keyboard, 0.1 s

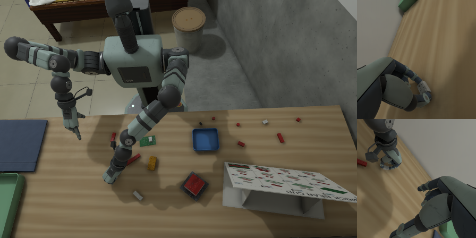R -446 843 362, 0 100 0, 1 0 -100, 61, tips 13 -11 103, 13 89 104, 5 37 62, -9 33 55. L -343 1024 188, -4 100 -3, 70 5 71, 12, tips 13 -21 104, 13 -55 105, 5 -37 57, -8 -34 52. Base. Camera 1037, -4 91 42, 100 4 0

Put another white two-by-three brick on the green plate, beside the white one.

L> d1 r8 w1 q1 x12 middle 0 0 -1 ring 0 -1 -1
